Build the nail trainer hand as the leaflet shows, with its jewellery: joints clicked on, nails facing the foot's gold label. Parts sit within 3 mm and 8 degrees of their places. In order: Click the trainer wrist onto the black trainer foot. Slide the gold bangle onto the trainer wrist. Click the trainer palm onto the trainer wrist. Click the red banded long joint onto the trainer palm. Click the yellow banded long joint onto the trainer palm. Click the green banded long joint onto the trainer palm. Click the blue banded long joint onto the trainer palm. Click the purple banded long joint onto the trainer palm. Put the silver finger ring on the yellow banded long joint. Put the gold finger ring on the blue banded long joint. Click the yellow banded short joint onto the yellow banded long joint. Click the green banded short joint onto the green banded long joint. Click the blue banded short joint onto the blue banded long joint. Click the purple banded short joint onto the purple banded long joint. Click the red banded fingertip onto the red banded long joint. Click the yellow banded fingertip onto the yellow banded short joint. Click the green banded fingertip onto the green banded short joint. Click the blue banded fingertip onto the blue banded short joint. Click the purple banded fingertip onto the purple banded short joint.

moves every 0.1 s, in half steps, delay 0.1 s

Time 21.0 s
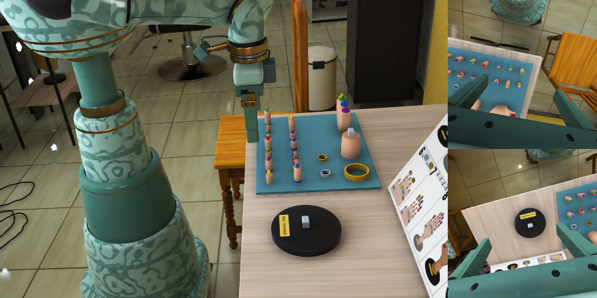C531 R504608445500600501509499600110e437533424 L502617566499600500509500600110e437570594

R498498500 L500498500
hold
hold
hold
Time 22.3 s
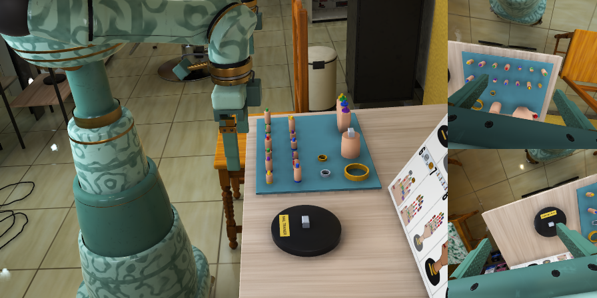C531 R495607421500600500517500599110e426533405 L503617541499600500517500598110e442570577

B502453467
B503453467
B503456468
B502460471
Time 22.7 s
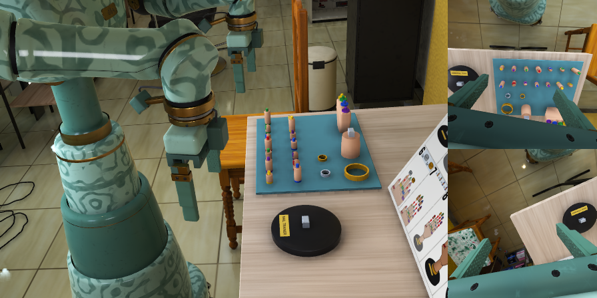C531 R481608391501600501527499596110e411533383 L501617510499600500527500596110e443570552

B502465476
B502471480
B501479485
B501488491
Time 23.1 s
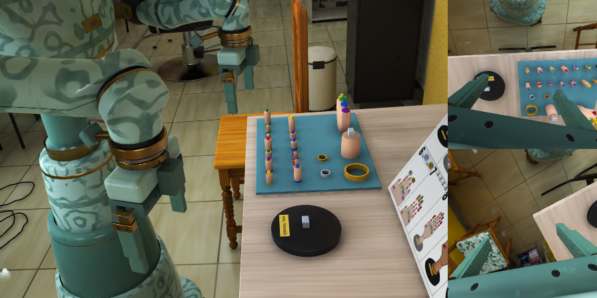C531 R468608370501600501534499594110e398533367 L497617487499600500535500594110e443570533

hold
hold
hold
hold
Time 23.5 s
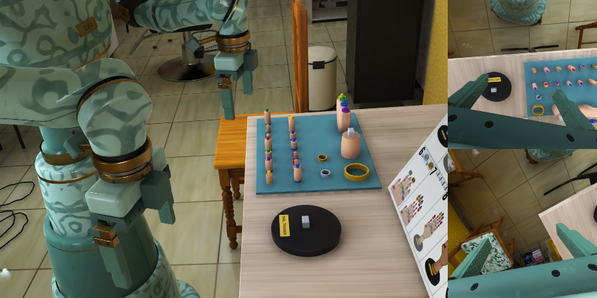C531 R465607366501600500536499593110e395533364 L496617483499600500536500593110e443570530

hold
hold
R501496502e498504496 L501498502e498508496
Re497510495 Le495518491
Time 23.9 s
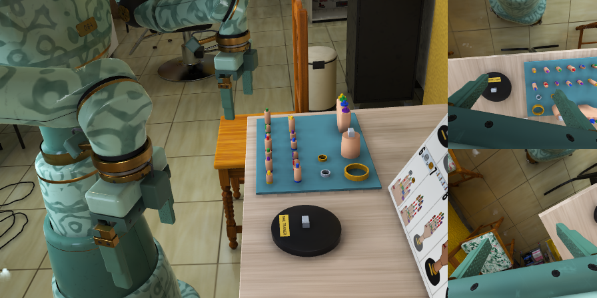C531 R465608366501600500536499593110e395533364 L496617483499600500536500593110e443570530

Re496514493 Le494526488
R499500498e496514493 Le494526485
Re496514493 L498500501e495524487
R498500501 Le495516491
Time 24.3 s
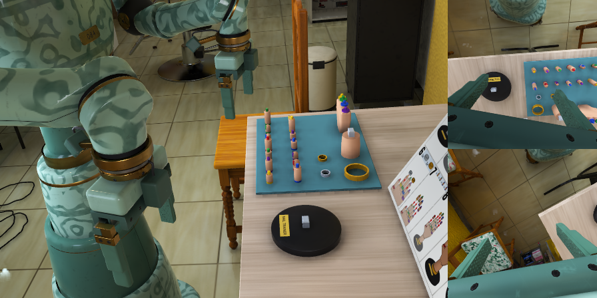C531 R465607366501600500536500593110e394535363 L496617483499600500536500593110e442574527

R499500503
hold
hold
hold
L500500500
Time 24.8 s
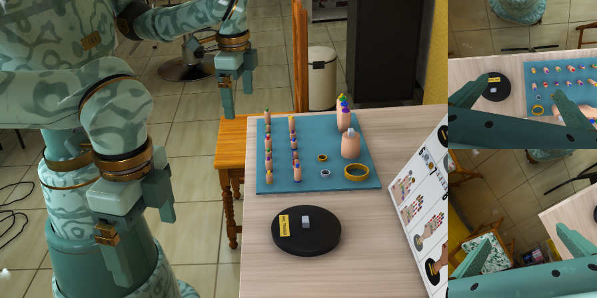C531 R465607366501600500536500593110e394537362 L496617483499600500536500593110e441576526

L502500499
L504500495499502498500
L507502492499502494500
L512504489498504492500e502500504
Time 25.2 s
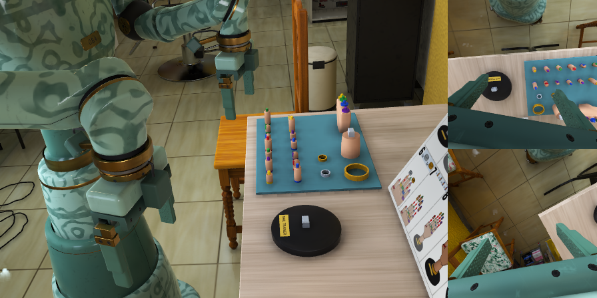C531 R465607366501600500536499593110e394537362 L497617482500600500537500593110e442576526

L518504486496506488500e504500503
L523504484494508485500e505500506
L528504481495512482500e509500509
L535504477495514478500e512498510
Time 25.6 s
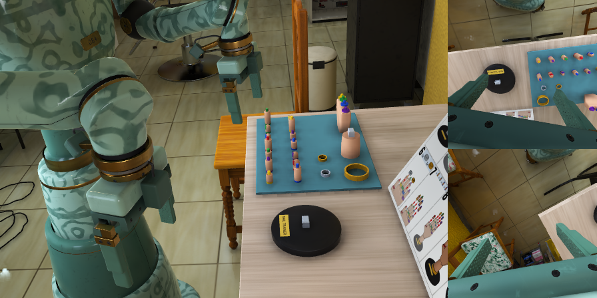C531 R465607366501600500536499593110e394537362 L502618479510599497542499591110e443576527

L543502473495516473500e512498510
L547498469495520469500e513498511
L553496468497526463500e514498513
L558490463497530459500e515498515
